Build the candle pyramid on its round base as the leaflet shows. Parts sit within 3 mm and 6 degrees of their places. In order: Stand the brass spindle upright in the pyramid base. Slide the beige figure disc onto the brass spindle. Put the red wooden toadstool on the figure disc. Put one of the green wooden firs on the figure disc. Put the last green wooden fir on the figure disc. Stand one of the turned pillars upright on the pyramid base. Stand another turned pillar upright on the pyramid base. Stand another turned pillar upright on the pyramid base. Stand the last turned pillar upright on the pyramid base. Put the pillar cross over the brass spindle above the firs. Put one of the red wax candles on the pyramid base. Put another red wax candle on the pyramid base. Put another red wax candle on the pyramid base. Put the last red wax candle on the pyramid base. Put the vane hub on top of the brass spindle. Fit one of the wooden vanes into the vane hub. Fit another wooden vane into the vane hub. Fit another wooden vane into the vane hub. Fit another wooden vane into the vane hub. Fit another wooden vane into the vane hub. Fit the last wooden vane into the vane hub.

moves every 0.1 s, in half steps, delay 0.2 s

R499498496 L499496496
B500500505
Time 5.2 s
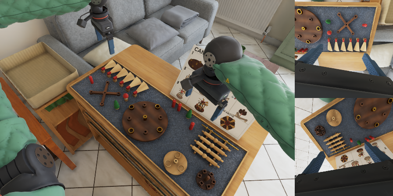C552 R546626339500600500444500583110e596589224 L456625421500600500444500583110e335588390

B500500519
B500500537
B500500551
B500500558
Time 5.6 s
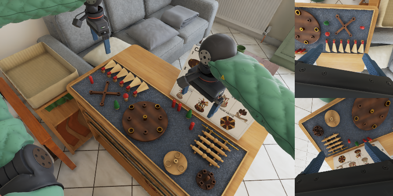C552 R540626345500600500439500580110e596589234 L445625422500600500439500580110e326589384

B500500559
B500500556
B500500546
B500500529
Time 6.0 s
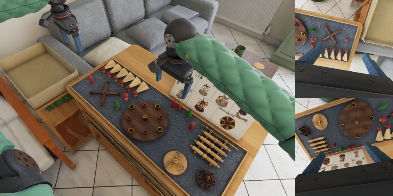C552 R521626361500600500428500569110e594589256 L416625423500600500428500570110e306589370

hold
hold
hold
R499496498
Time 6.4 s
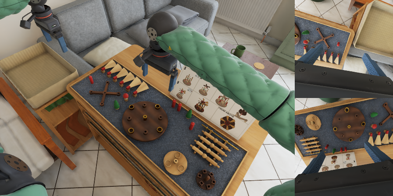C552 R512626367500600500423500564110e592589271 L403625421500600500423500564110e295588358

hold
hold
hold
hold
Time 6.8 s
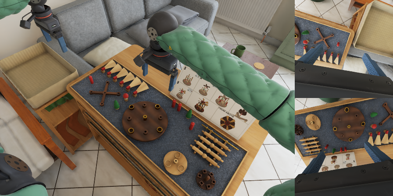C552 R512626367500600500423500564110e591589271 L402625421500600500423500564110e294588358

R512506493500502500460
R526518490503506501460
R549536483507518506460
R569550478509532513460
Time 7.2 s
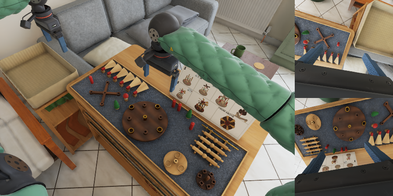C552 R515628366500600500425500566089e594591269 L403625421500600500423500564110e295588358

R584560474512548521460e563562420
R592568473515558527460e566568404
R591568474513562529460
R589566474510562532468
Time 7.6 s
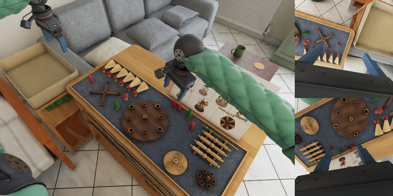C552 R529639362489599509447487583057e603599256 L403625421500600500424500564110e295588358

R591570476507562536500
R593572475506562538500
R591570474504558539500e528574401
R589568474501556540500
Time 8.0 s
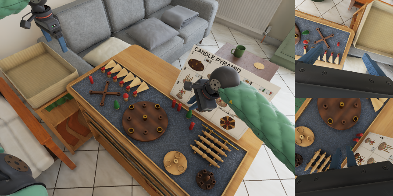C552 R552657357471592527502473596015e618620227 L403625421500600500423500564110e294589358

R589570474498556544500
R589574474496554546500
R583572477494548545500
R577572477493542543500e501556442
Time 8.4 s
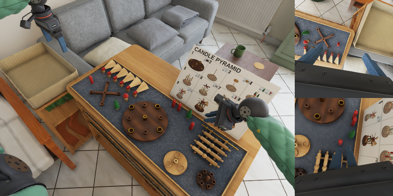C552 R569671352459582539543480588015e621631211 L403625421500600500423500564110e294589358

R560564483497528531500
R540552487499514515500
R521540492498506505500
R505526496
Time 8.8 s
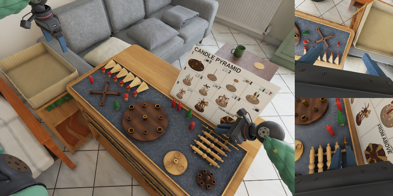C552 R584687348449571549569499573015e621645195 L403625421500600500423500564110e294589358

R499512498
hold
hold
hold
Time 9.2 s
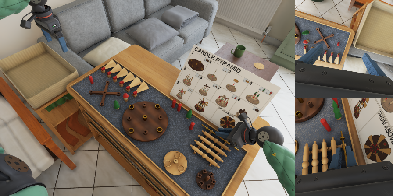C552 R585691348449571548569500572015e621647195 L403625421500600500424500564110e294589358

hold
hold
R499496498
hold
R499496498
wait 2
R497510499503500501500
R496522500503498501500
R497530499
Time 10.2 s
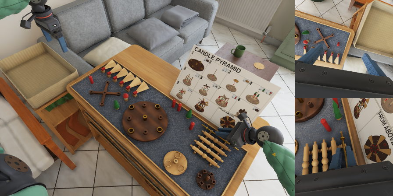C552 R585692348449571549569500573015e621647195 L403625421500600500423500564110e294589358

R499524498
R499516498
R499508498500500500485
hold
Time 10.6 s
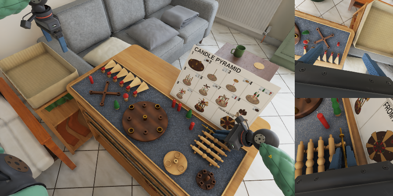C552 R584697348448570549568500573015e621649196 L403625421500600500423500564110e294589358

hold
hold
R501496497
R501484497e501492508
R499470498e501486504
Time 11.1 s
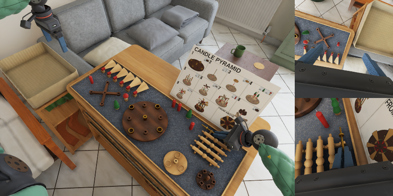C552 R584698348448571548568500573004e621650196 L403625421500600500423500564110e294589358

R496452500499500498500e502480510
R489436500498500494500
R470428505494498483500
R449426511487498471500
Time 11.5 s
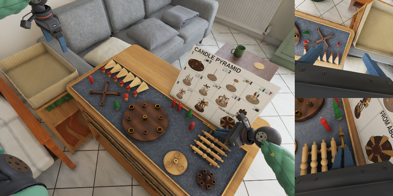C552 R583689349450572548568499573004e621645196 L403625421500600500423500564110e294589358

R433436515481498462500
R425444516477496457500
R421456518477496457500e485408606
R419460518477494457500
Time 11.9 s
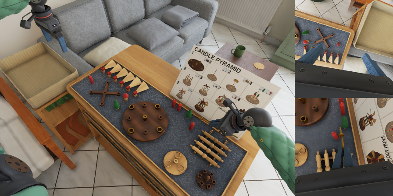C552 R570675352470588537565491575004e621629210 L403625421500600500423500564110e294589358

R415462518475494458500
R412466517473494459500
R415470518473494459500e442414638
R415472518474494461500e427412639
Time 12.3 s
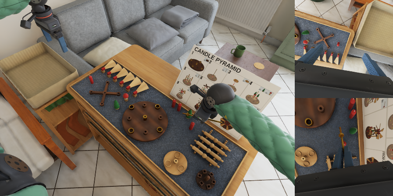C552 R554669356494598521560486579004e616614229 L403625421500600500423500564110e294589358

R412472517472496461500
R410472517470496462500
R413476519470494462500
R413478519470494462500
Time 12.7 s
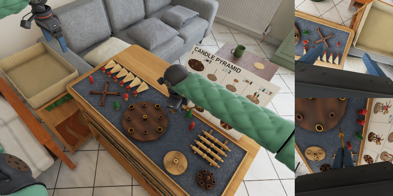C552 R532663361527596498551487585004e596590264 L403625421500600500423500564110e294588358

R410482517469496465500e374456628
R408484518467496465500e362460622 L500496496
R417496517471496470500e355454603
R426510514477498474500e352446583
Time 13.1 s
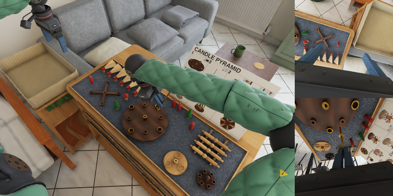C552 R513659366552583478545495589004e570579290 L403625421500600500423500564110e295588358

R448526509485498484500e377458560
R470538505493498492500e413480542
R489534500e446494527
R499524496500500500500e466498517
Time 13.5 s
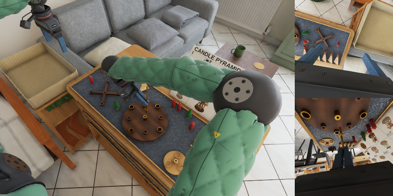C552 R501665368563571469544500590004e544568302 L402625421500600500424500564110e295588358

R501510497e482502514
hold
hold
hold
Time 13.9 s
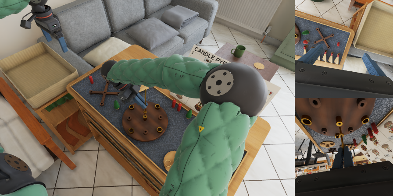C552 R501668368563571469544500590004e541567303 L403625421500600500423500564110e295588358

R501498497
hold
hold
R500498496
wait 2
R501496497
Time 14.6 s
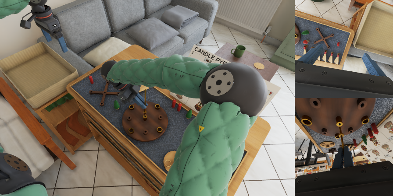C552 R501669368563571469544500590004e541567303 L403625421500600500423500564110e295588358

hold
R501500497
R501504497
R501508497
R499508498
R499508496
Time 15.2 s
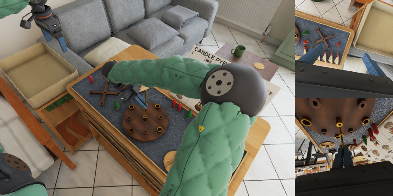C552 R501670368563571469544500590004e541568304 L403625421500600500423500564110e295588358

R500508496
R501508497
R501508497
R501510497
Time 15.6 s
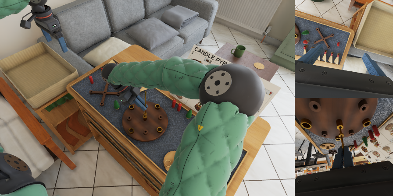C552 R501672368563571469544500590004e541569304 L403625421500600500423500564110e295588358

R501508497
R500508496
R500508496
R501510497
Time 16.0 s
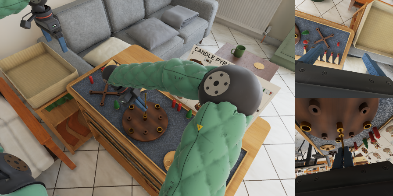C552 R501675368563571469544500590004e541570305 L403625421500600500423500564110e295588358

R501510497
R501506497
hold
hold
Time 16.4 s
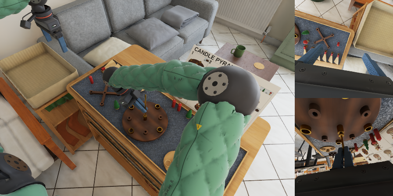C552 R501677368563571469544500590004e541572306 L403625421500600500423500564110e295588358

R500498496500500500510
hold
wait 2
R501498497
hold
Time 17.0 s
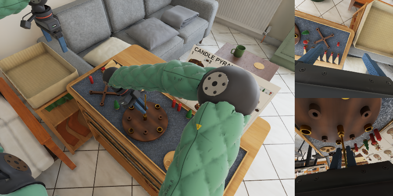C552 R501677368563571469544500590014e541572306 L403625421500600500423500564110e295588358

R496492500
R488484502
R481474507
R472464511
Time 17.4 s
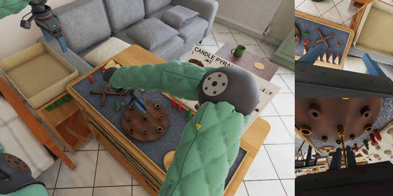C552 R500677369563571469544500590014e541572307 L403625421500600500423500564110e295588358

R467458504501500502515e474490506
R467460487503500507500e489486494
R472464461506500517500
R484472436512500525500
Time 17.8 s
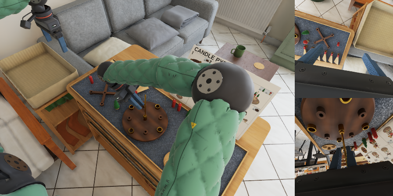C552 R494670370562572469544501590016e538568305 L402625421500600500423500564110e295588358

R493480415514500537500
R503488407517500543500
R513494405517500545500e629518407
R521498409517498545500e630530398
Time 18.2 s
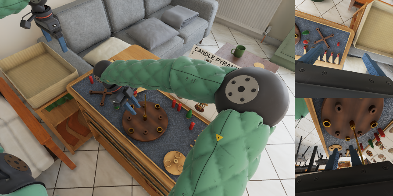C552 R491665358549584475543501590029e550565295 L403625421500600500424500564110e295588358

R529498414517498545500e623530384
R536500422517500543500e614536379
R542502426518500540500e616556374
R547506433518498540500e612580373
